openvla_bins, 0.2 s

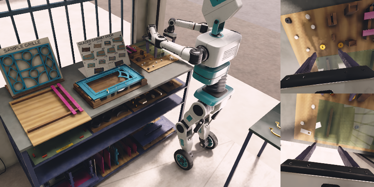R 262 -437 2325, -10 82 56, -66 -48 58, 95. L 105 -362 2217, 2 75 66, -63 -50 59, 95. Base. Camera 1123, 4 -79 -61

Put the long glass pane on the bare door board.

128 129 129 128 129 129 190 129 130 128 128 128 128 189 128 128 128
